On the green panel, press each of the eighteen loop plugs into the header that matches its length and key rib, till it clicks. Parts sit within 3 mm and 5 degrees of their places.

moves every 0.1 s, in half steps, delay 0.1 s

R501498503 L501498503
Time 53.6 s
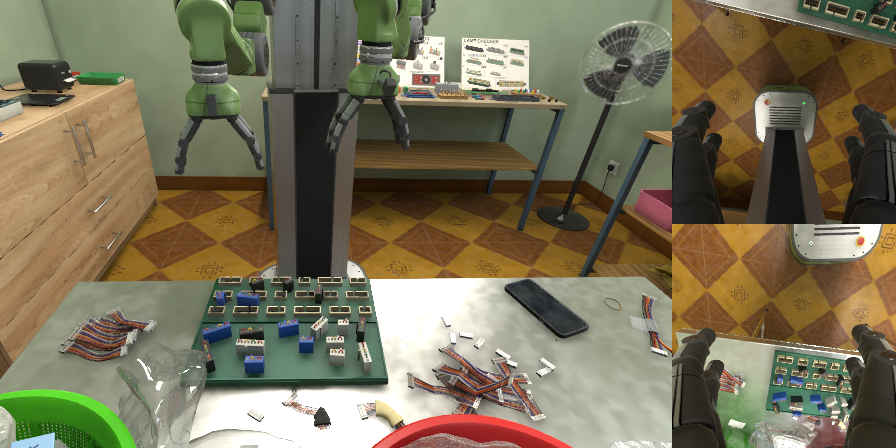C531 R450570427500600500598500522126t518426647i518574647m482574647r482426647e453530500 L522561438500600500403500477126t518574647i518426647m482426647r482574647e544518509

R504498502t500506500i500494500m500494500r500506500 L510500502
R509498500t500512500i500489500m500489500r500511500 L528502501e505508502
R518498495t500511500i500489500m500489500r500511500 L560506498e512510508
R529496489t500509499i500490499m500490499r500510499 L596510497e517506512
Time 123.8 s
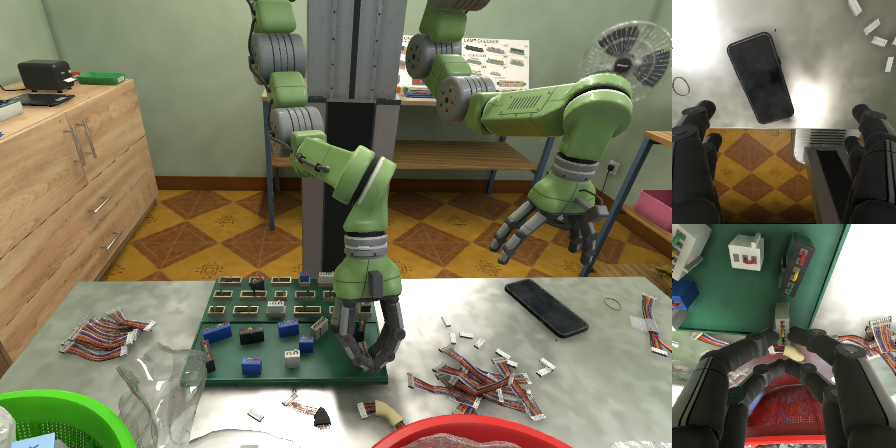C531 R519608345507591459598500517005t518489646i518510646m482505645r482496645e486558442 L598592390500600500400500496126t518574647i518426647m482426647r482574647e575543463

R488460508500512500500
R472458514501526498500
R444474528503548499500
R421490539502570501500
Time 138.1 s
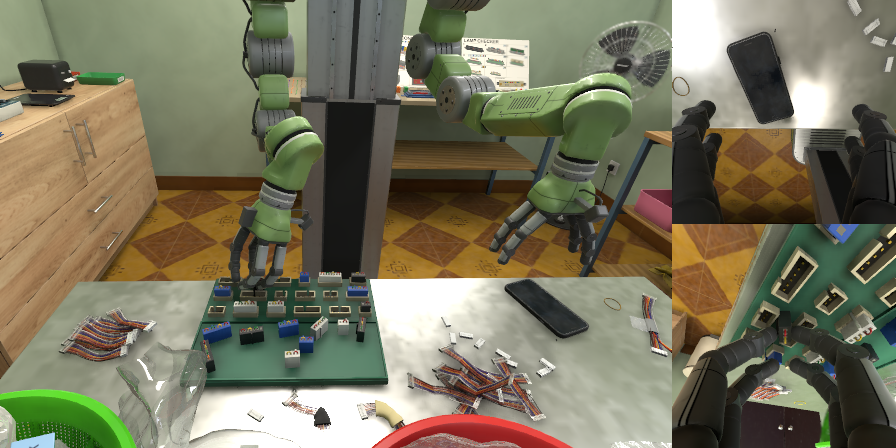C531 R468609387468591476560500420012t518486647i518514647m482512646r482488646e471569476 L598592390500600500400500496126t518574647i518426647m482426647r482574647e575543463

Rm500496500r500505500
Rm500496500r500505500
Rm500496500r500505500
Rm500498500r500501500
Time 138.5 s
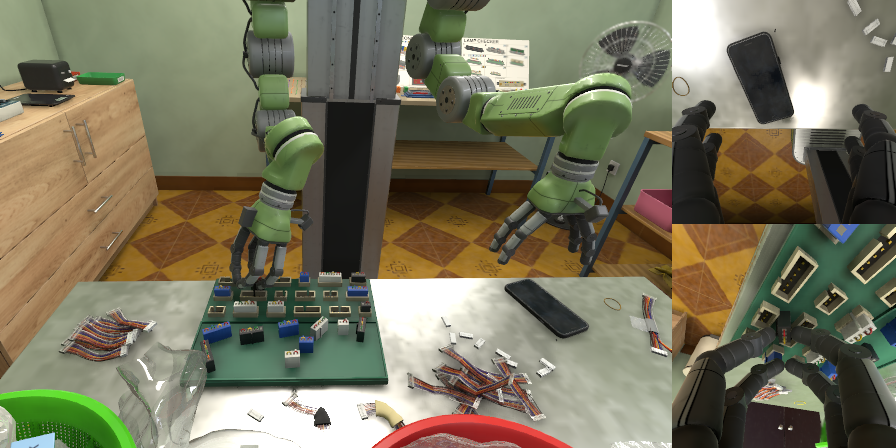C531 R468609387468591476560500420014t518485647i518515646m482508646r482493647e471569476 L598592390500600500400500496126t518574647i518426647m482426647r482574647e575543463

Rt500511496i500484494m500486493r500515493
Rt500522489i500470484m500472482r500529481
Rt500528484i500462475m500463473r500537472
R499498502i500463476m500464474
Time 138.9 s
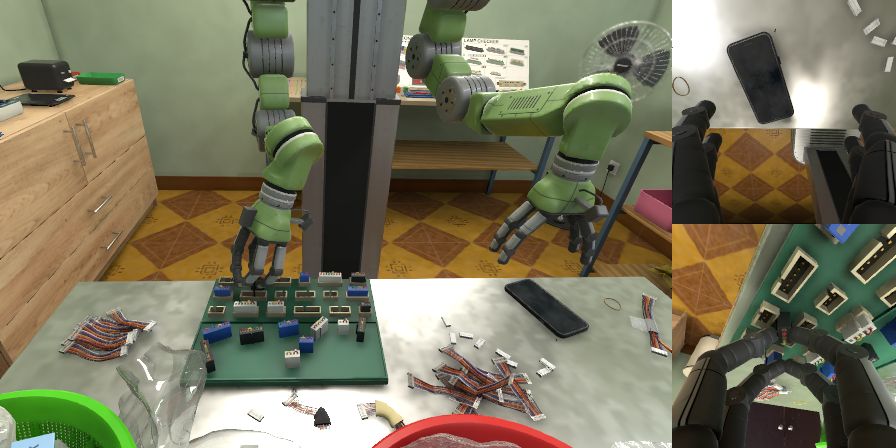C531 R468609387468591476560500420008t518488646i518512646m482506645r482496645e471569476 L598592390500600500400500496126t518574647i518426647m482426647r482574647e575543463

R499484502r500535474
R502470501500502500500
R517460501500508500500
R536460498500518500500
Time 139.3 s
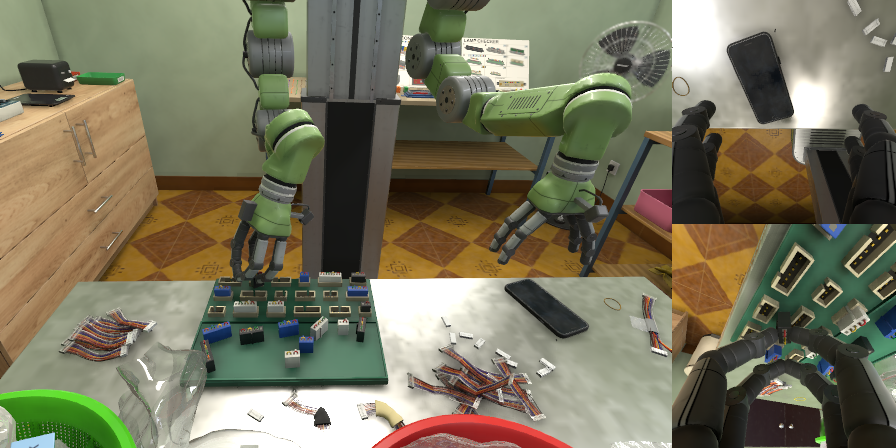C531 R469604387467591476558499418008t518488645i518512645m482505645r482496645e472568474 L598592390500600500400500496126t518574647i518426647m482426647r482574647e575543463

R570472494500536500500
R602492493502554501500
R620512492502562501500
R615524492500560500500
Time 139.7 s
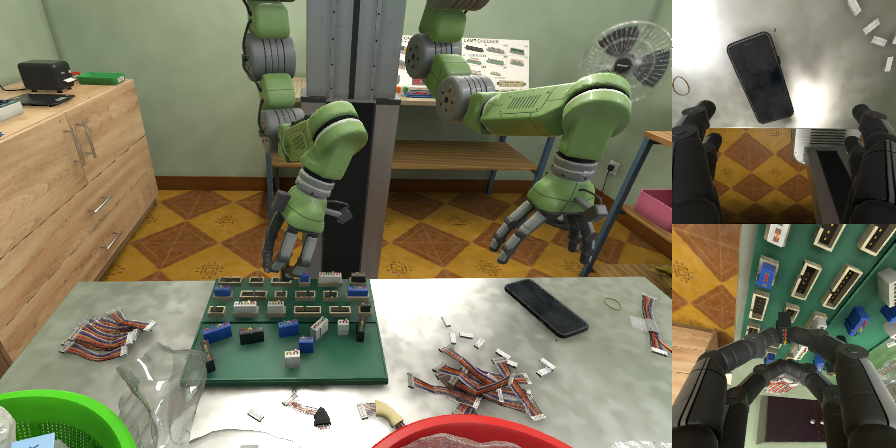C531 R488602386461591489527500404008t518488645i518512645m482505645r482496645e480564460 L598592390500600500400500496126t518574647i518426647m482426647r482574647e575543463

R588524495500546500500
R555516498499528497500
R523508502499512497500
R505502502499504497500
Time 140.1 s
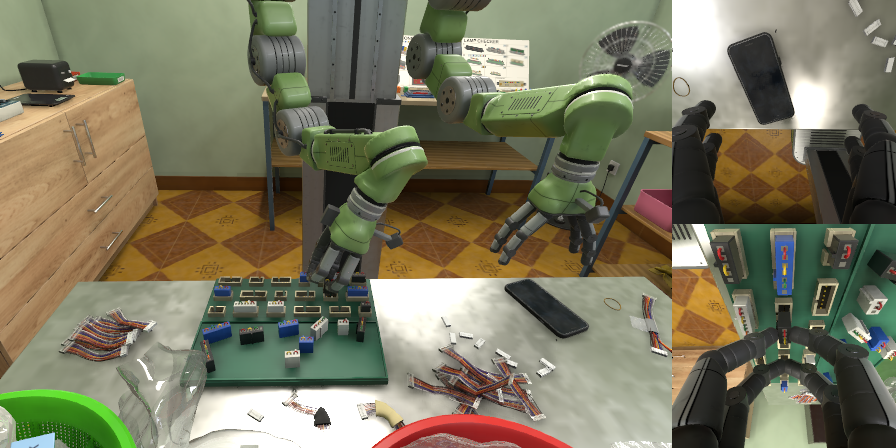C531 R502606385459591498504500400008t518488645i518512645m482505645r482496645e488561452 L598592390500600500400500496126t518574647i518426647m482426647r482574647e575543463

hold
hold
hold
hold
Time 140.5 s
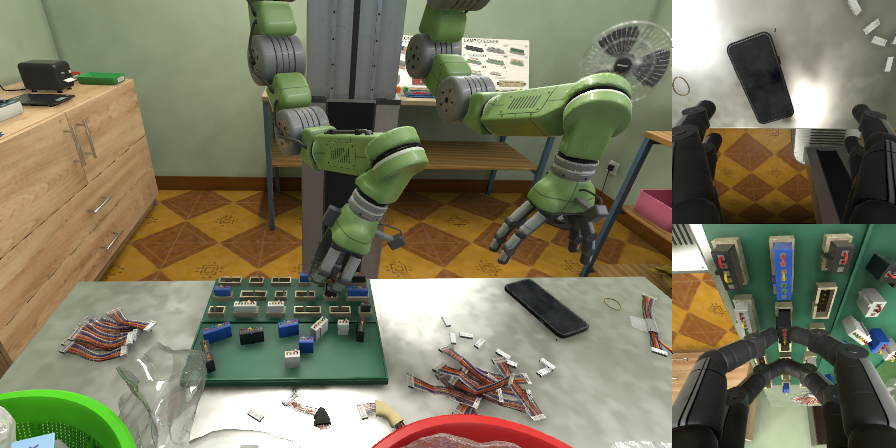C531 R502606385459591498503500400008t518488645i518512645m482505645r482496645e488561452 L598592390500600500400500496126t518574647i518426647m482426647r482574647e575543463

R497500503502500496500
R497504503501502494500
R497508501
R497512501
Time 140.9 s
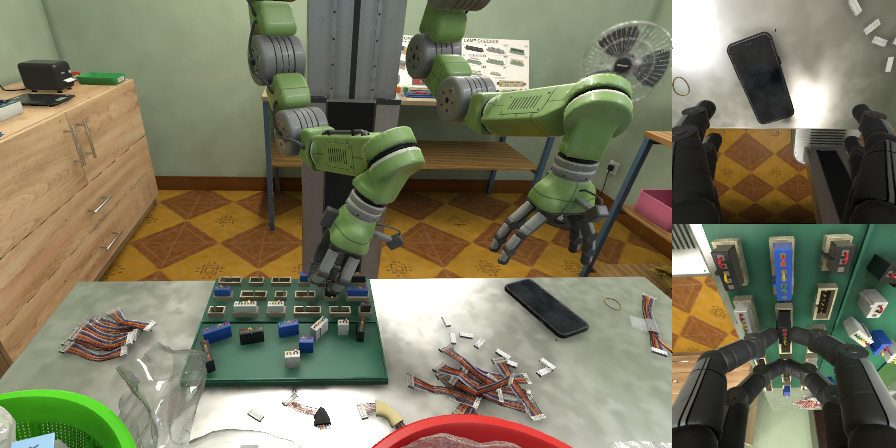C531 R502607385462592499502500400008t518488645i518512645m482505645r482496645e487561452 L598592390500600500400500496126t518574647i518426647m482426647r482574647e575543463

R497516501
R497520503
R494526504
R494528504
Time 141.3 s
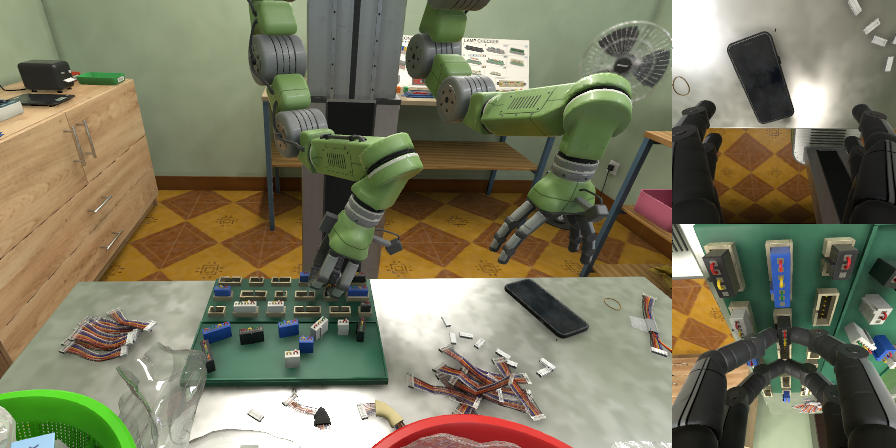C531 R502610385462592499502499400008t518488645i518512645m482505645r482496645e487562452 L598592391500600500400500496126t518574647i518426647m482426647r482574647e575543463

R494526504
R496516505
R498502505
R500490504
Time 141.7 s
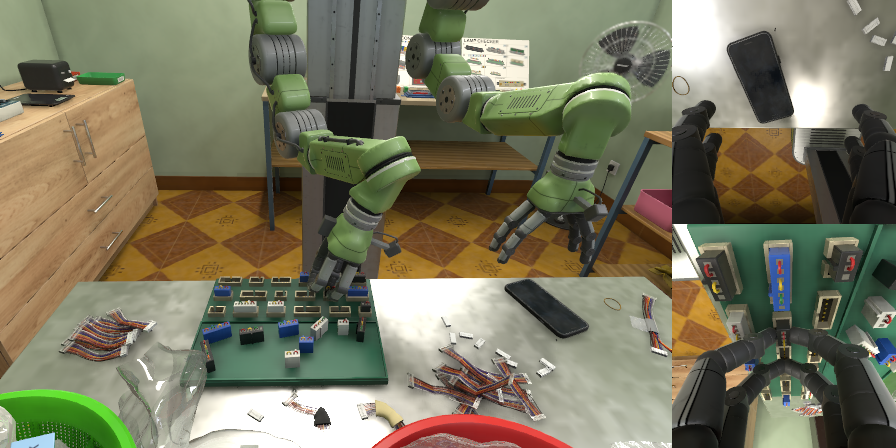C531 R501610385462593498502499400008t518487645i518511644m482505645r482496645e487562452 L598592391500600500400500496126t518574647i518426647m482426647r482574647e575543463

R501490503
hold
hold
hold
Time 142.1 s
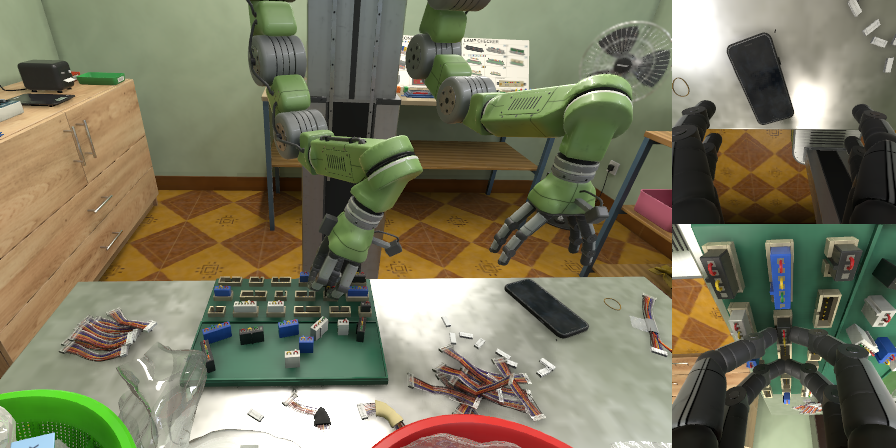C531 R501610385462592499502500400008t518488645i518512645m482505645r482496645e487562452 L598592390500600500400500496126t518574647i518426647m482426647r482574647e575543463

Rt500520490i500470483m500472482r500528482
Rt500507497i500489495m500490495r500510495
Rt500499500i500500499m500501500r500499500
Rt500499500i500501500
Rt500499500i500501500m500501500r500499500
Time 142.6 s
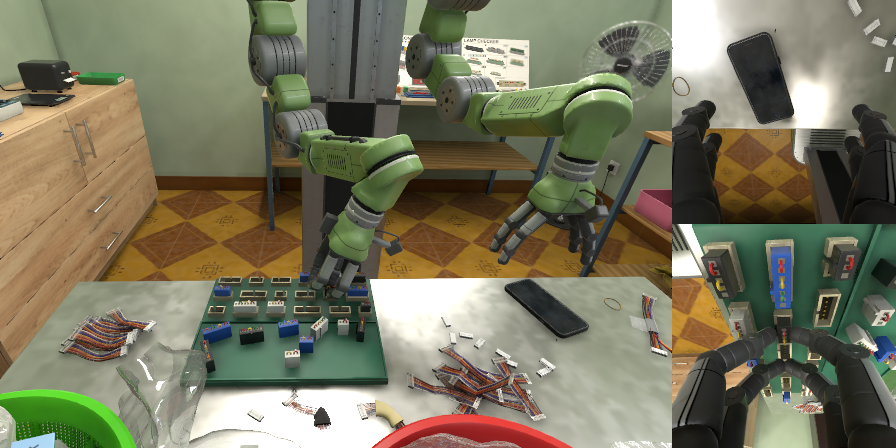C531 R502609385461592499502500400012t518485646i518514646m482507646r482494646e487562452 L598592390500600500400500496126t518574647i518426647m482426647r482574647e575543463

Rt500499500i500502500m500501500r500499500
Rt500497499i500503499m500503499r500497499
hold
Rt500498500i500502500m500507500r500493500
Ri500501501m500508501r500491501
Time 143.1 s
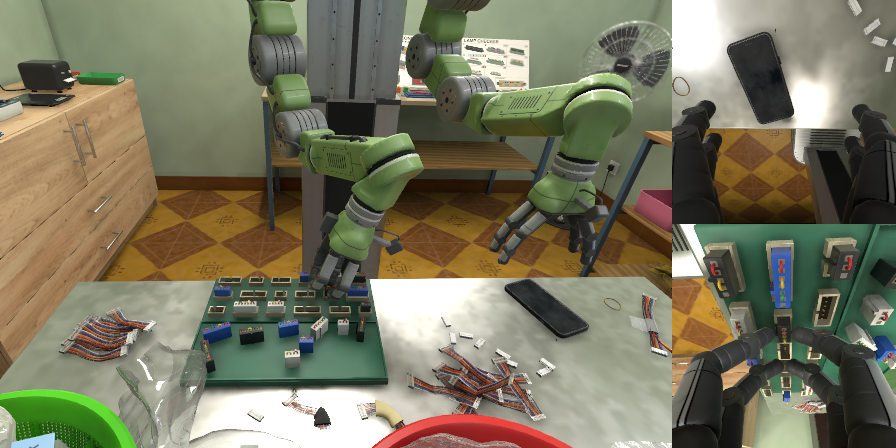C531 R502609385462592499502500400018t518482645i518516645m482510645r482491645e487562452 L598592390500600500400500496126t518574647i518426647m482426647r482574647e575543463

R498498504t500500501i500501501
R498490504i500501501m500504501
R499480502i500500501m500501501r500499501
R499472502t500501499i500497499m500497499r500504499
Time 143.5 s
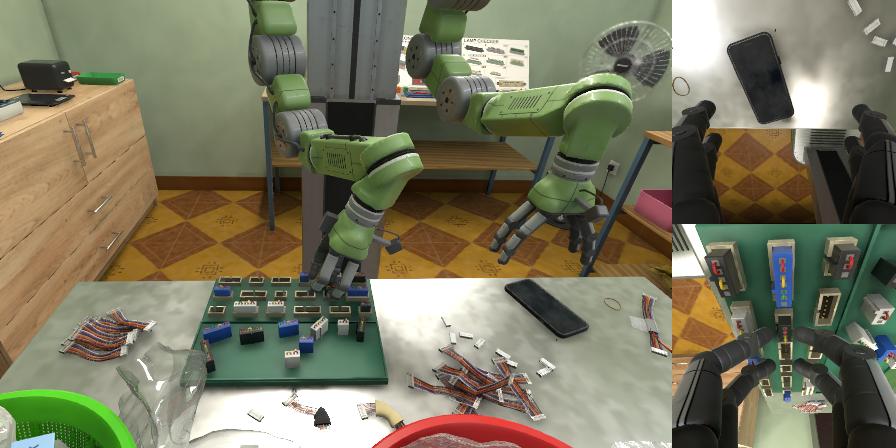C531 R502608385462592499502500400020t518482646i518518646m482517646r482483646e487561452 L598592390500600500400500496126t518574647i518426647m482426647r482574647e575543463

R500472496t500505498i500491497m500491497r500510497
R506482461t500501500i500498499m500498499r500502499
R514494423501500503500t500503500i500495499m500496499r500504499
R520500402500498504500t500498502i500504502m500505502r500494502
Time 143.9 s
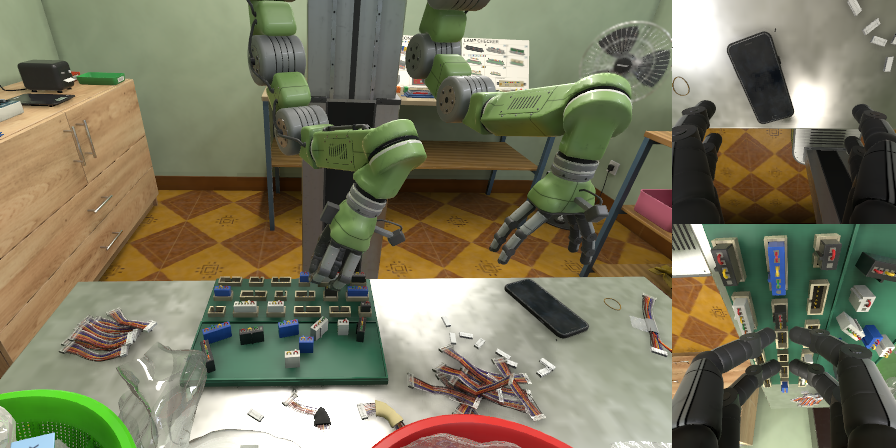C531 R502604382462592499502500400011t518485645i518513645m482512644r482489645e489559449 L598592391500600500400500496126t518574647i518426647m482426647r482574647e575543463

R520502406i500504502
R513500442
hold
R497498503
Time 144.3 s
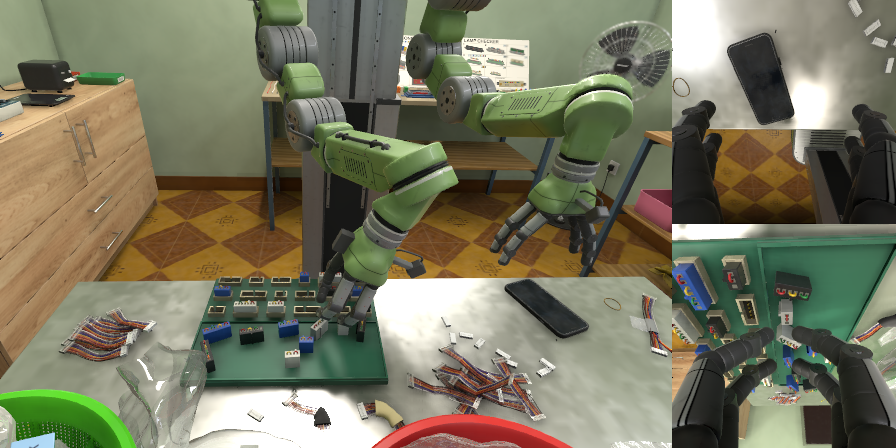C531 R506604364459591500503501400017t518483647i518516647m482516646r482484646e495551433 L598592390500600500400500496126t518574647i518426647m482426647r482574647e575543463

R497496503
R497500501
R500514500
R500524500
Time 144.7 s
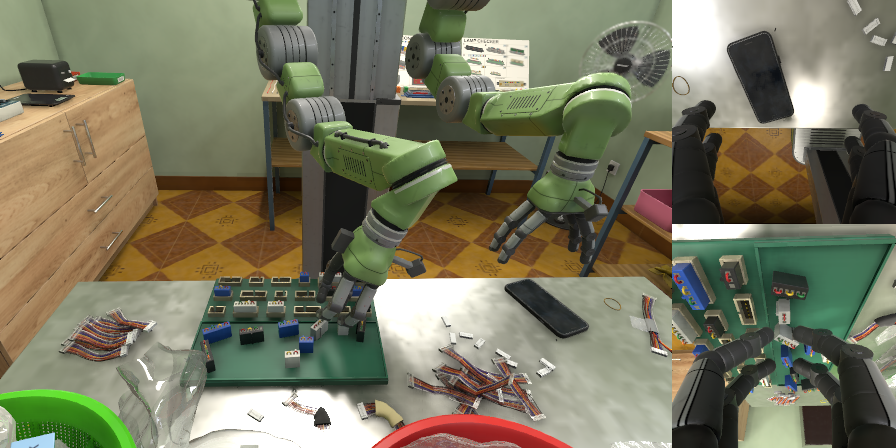C531 R506604365460592499503500400017t518483647i518516647m482517646r482483647e495551434 L598592391500600500400500496126t518574647i518426647m482426647r482574647e575543463

R499522502
R498514504t500504500i500497500m500498500r500503500
R498506504t500506500i500495500m500496500r500505500
Rt500506500i500495500m500496500r500505500
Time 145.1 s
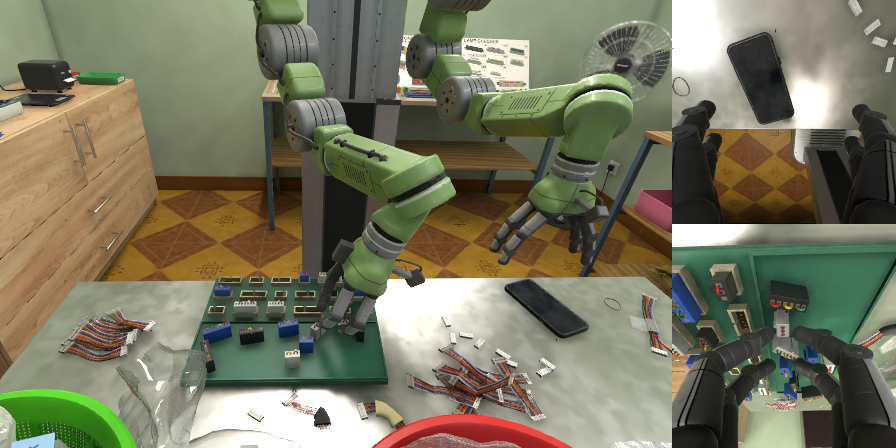C531 R506609364460591499503500400014t518486647i518515647m482516646r482484647e495552434 L598592390500600500400500496126t518574647i518426647m482426647r482574647e575543463

Rt500506500i500495500m500496500r500505500
Rt500500499i500499499m500496500r500505500
Rm500496500r500505500
Rm500495500r500505500
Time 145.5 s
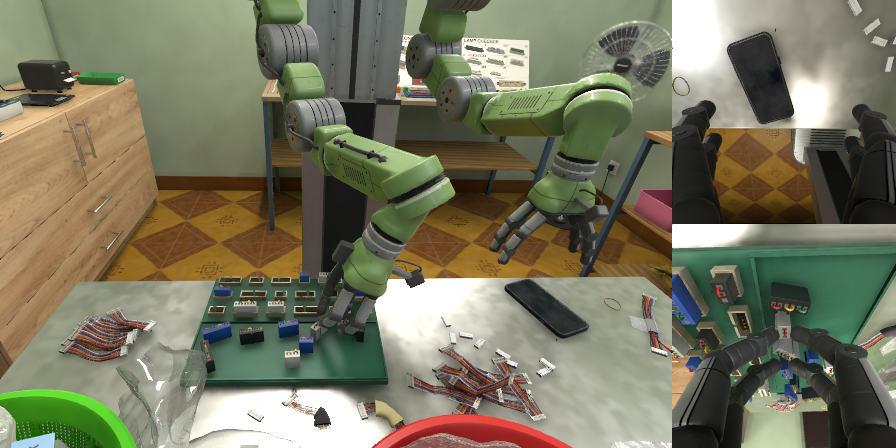C531 R506609364460592499503500400009t518488648i518514648m482512646r482490647e495552434 L598592390500600500400500496126t518574647i518426647m482426647r482574647e575543463

Rm500495500r500505500
Rm500495500
Rt500506498i500491497m500492496r500508496
Rt500517492i500476488m500478487r500523486
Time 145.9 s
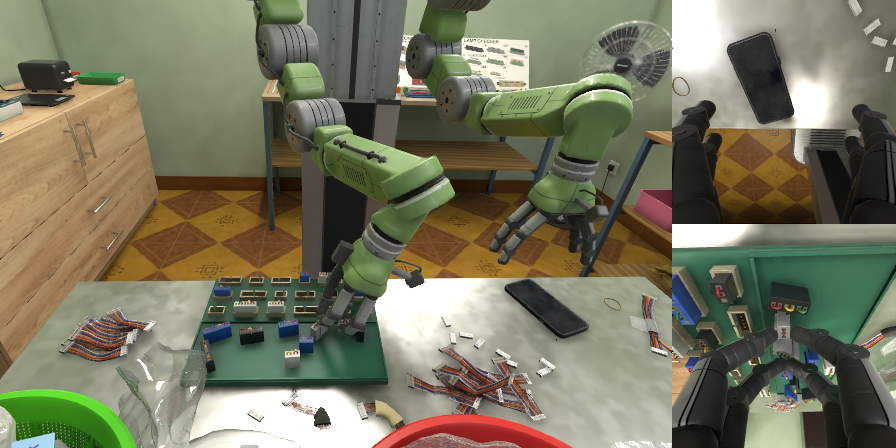C531 R506609364460592499503500400010t518487647i518513646m482507647r482494647e495552434 L598592390500600500400500496126t518574647i518426647m482426647r482574647e575543463

Rt501526486i500464478m500466476r500535475
R497496501t501527484i500463475m500464473r500537472
R497484501t500527484i500463476
R496470505m500465474
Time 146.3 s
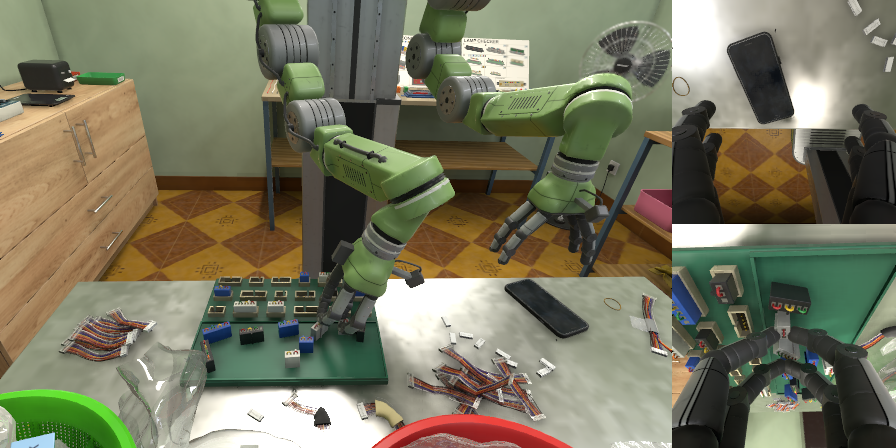C531 R506608364460592499503500400005t519490646i518511646m482505645r482496646e495552434 L598592390500600500400500496126t518574647i518426647m482426647r482574647e575543463

R485460513
R468458523
R438474545
R413492564
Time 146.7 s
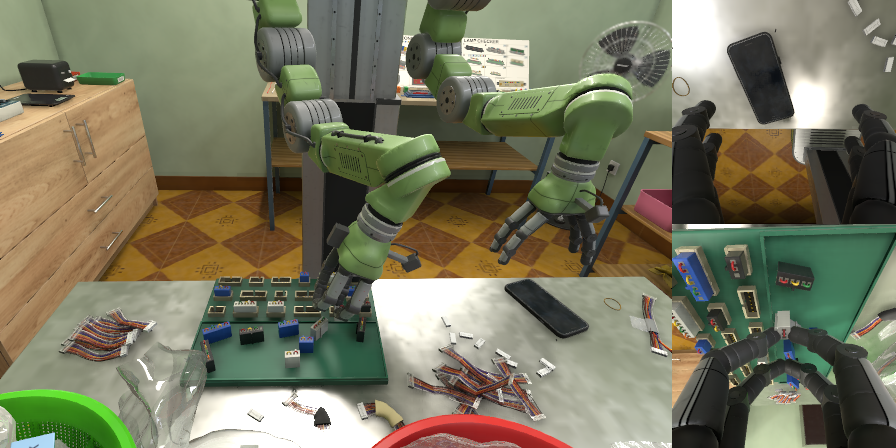C531 R502601367460592498503499400005t518490646i518511646m482505645r482496646e491555439 L598592390500600500400500496126t518574647i518426647m482426647r482574647e575543463

R400514574
R403526571
R425528554
R452520534
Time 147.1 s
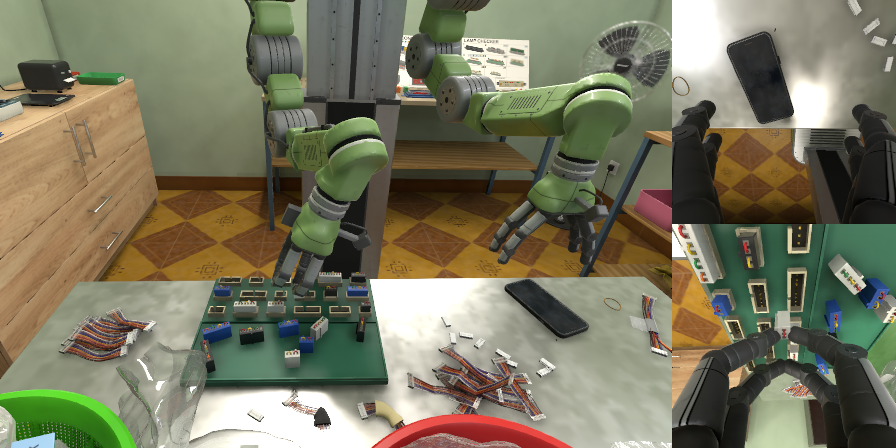C531 R482604382461592498503499400005t518490646i518511646m482505645r482496646e480564454 L598592390500600500400500496126t518574647i518426647m482426647r482574647e575543463

R477512516
hold
hold
hold
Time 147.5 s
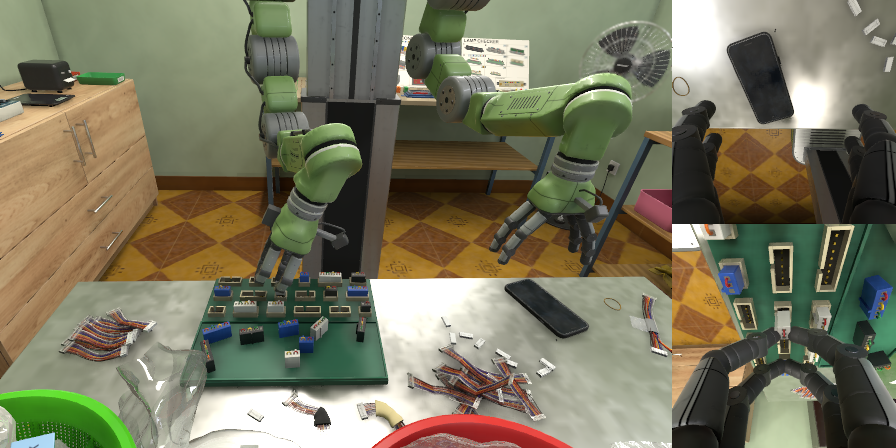C531 R478606384460592499503500400005t518490646i518511646m482505645r482496646e478565457 L598592390500600500400500496126t518574647i518426647m482426647r482574647e575543463

R498500504
R498502504498502499500
R499508502
R499512502
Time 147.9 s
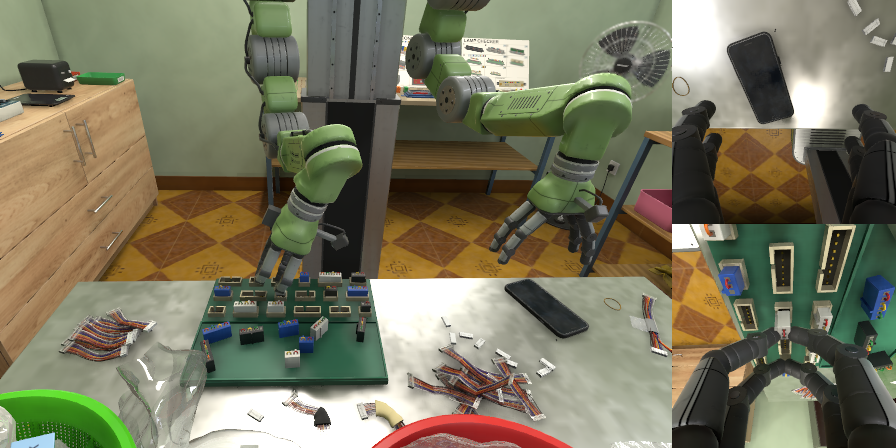C531 R478607384460592498502499400005t518490646i518511646m482505645r482496646e478565457 L598592390500600500400500496126t518574647i518426647m482426647r482574647e575543463

R498516504
R498520504501500498500
R496528505
R496532505
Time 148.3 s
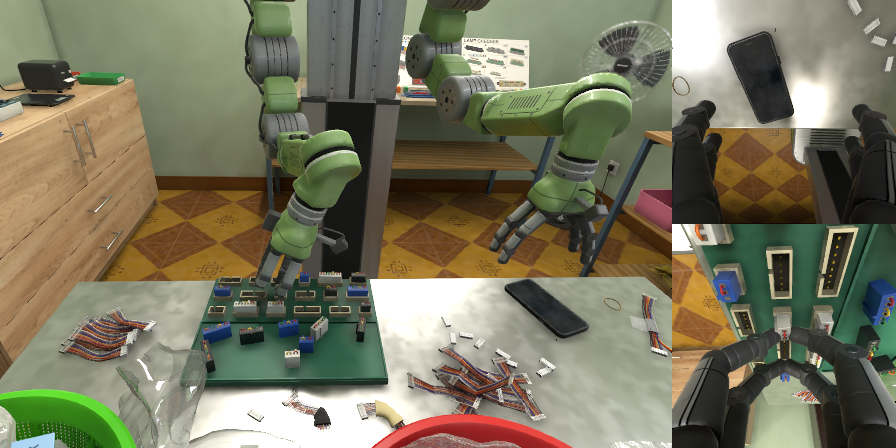C531 R478609384461592498502499400005t517491645i518512646m482505645r482496646e478566457 L598592391500600500400500496126t518574647i518426647m482426647r482574647e575543463

R496528505
R496518505
R497506503
R498494504
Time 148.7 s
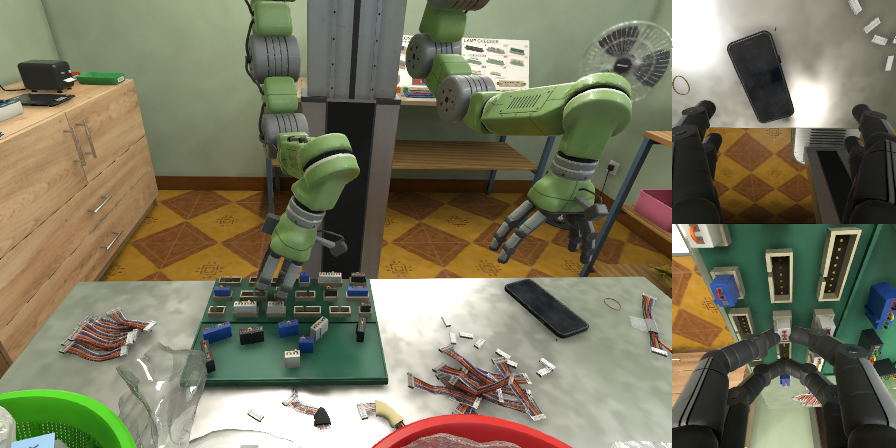C531 R478610384462592498502499400005t517490645i518511645m482505645r482496646e478566457 L598592391500600500400500496126t518574647i518426647m482426647r482574647e575543463

R499492502
hold
hold
hold
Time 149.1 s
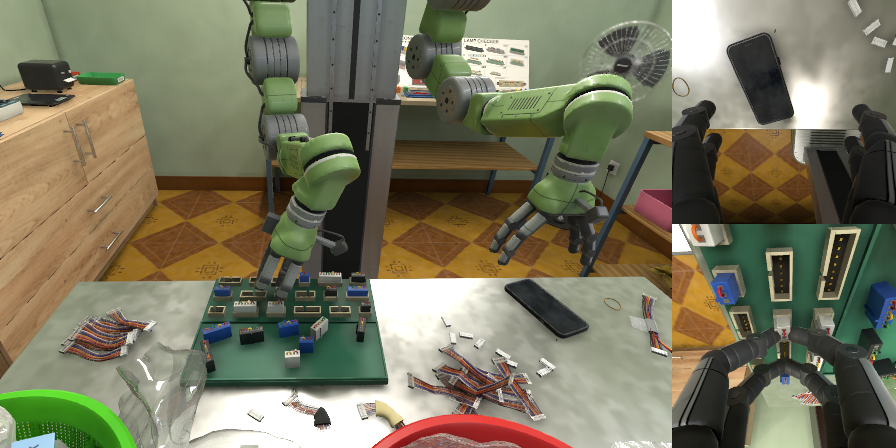C531 R478609384461592499502500400005t518490645i518511646m482505645r482496646e478566457 L598592390500600500400500496126t518574647i518426647m482426647r482574647e575543463

Rt500520489i500470483m500472482r500529481
Rt500507497i500489496m500490495r500511495
Rt500499500i500501500m500501500r500499500
Rt500499500
Rt500499500i500501500m500501500r500499500
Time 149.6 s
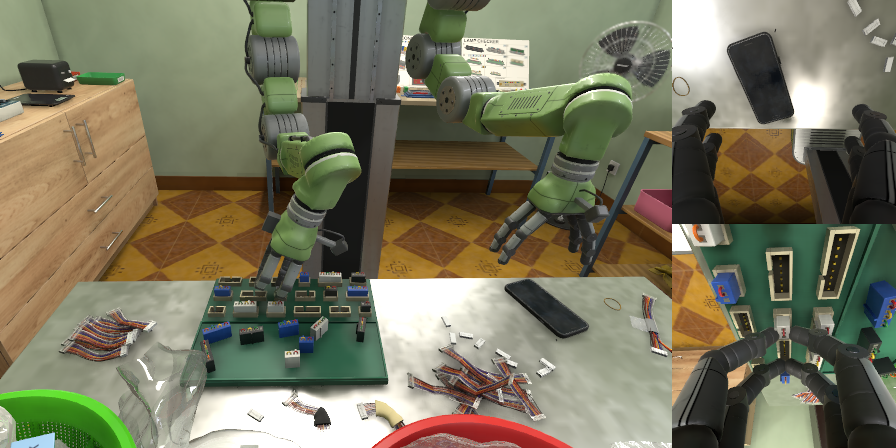C531 R478609384461592499502500400010t518488646i518514646m482508646r482494646e478566457 L598592390500600500400500496126t518574647i518426647m482426647r482574647e575543463

Rt500499499i500501499m500501499r500498499
Rt500496500i500504500m500505500r500495500
Rt500495500i500505500m500507500r500491500
Rt500497501i500503501m500507501r500492501
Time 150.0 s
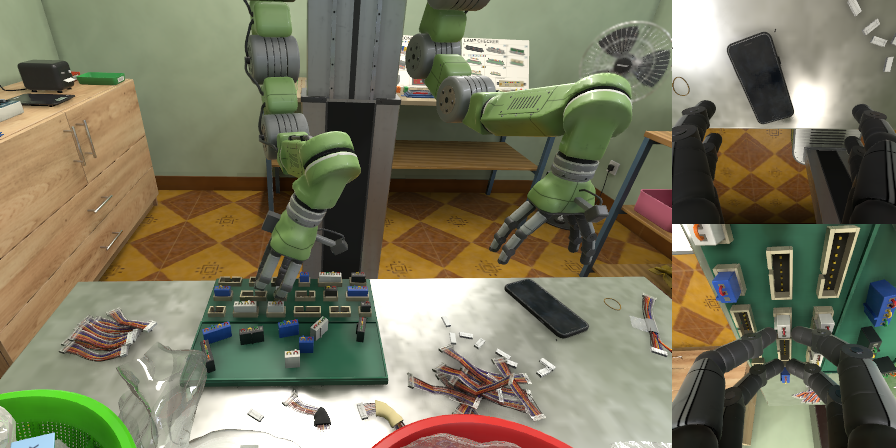C531 R478609384461592499502500400015t518485646i518516646m482510645r482491646e478566457 L598592390500600500400500496126t518574647i518426647m482426647r482574647e575543463

Ri500500501m500505501
R498498504i500499500r500497500
R498490504
R500480500500498500500r500499500
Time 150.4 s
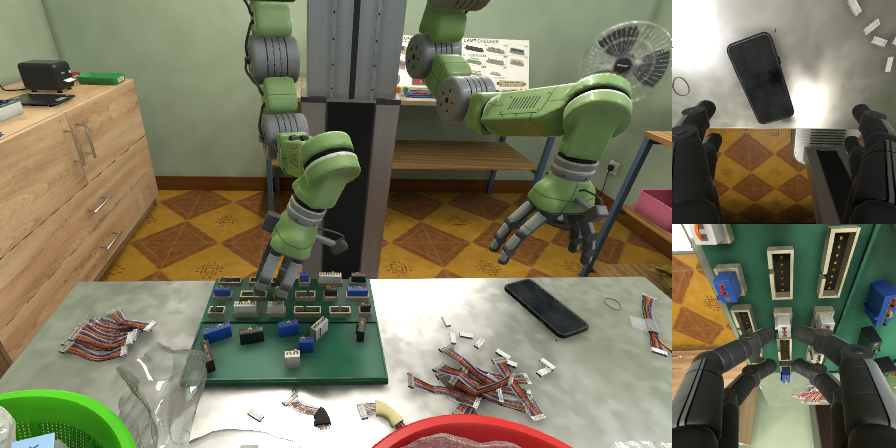C531 R478608385461592499502500400018t518483647i518517647m482516646r482484646e478566457 L598592390500600500400500496126t518574647i518426647m482426647r482574647e575543463

R507474494500490500500
R515474485500480500500
R530482467499460502500
R543492451499444502500
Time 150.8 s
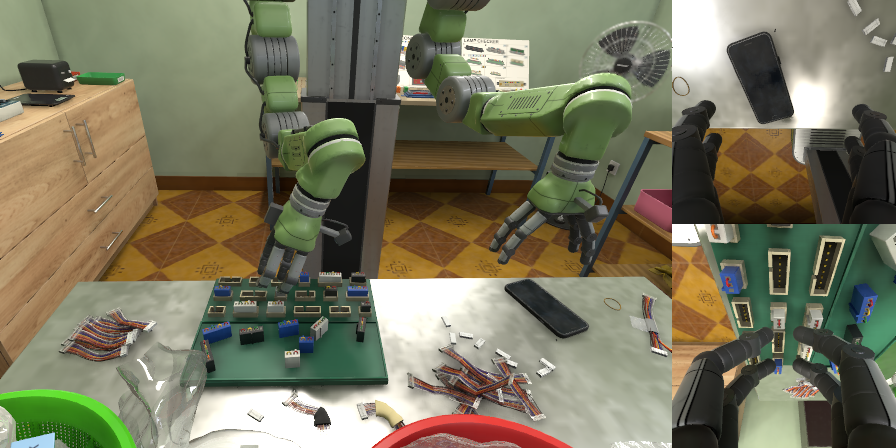C531 R481604381461592493518500402018t518483647i518517646m482516646r482483646e480564456 L598592390500600500400500496126t518574647i518426647m482426647r482574647e575543463

R551498444500434500500
R554498443500432500500
R553498445498432499500
R550500448498436499500
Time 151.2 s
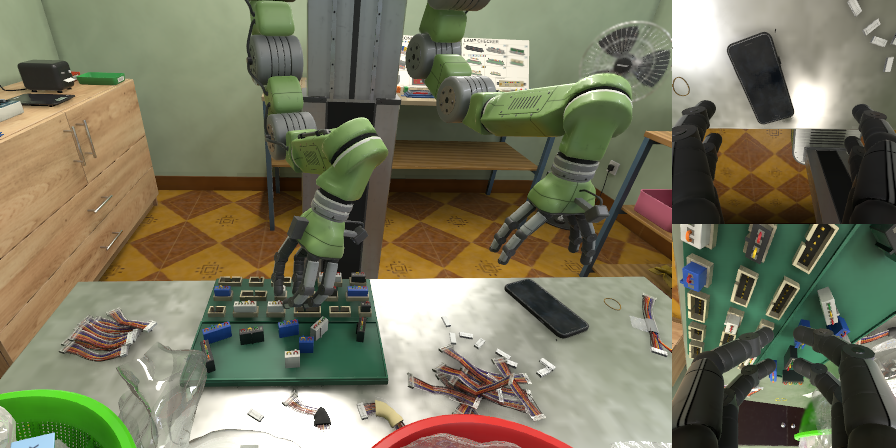C531 R493604368468592476561501421018t518483647i518517646m482517646r482483646e483564452 L598592390500600500400500496126t518574647i518426647m482426647r482574647e575543463

R539500461498450499500
R526502476498468499500
R511502490496484498500
hold
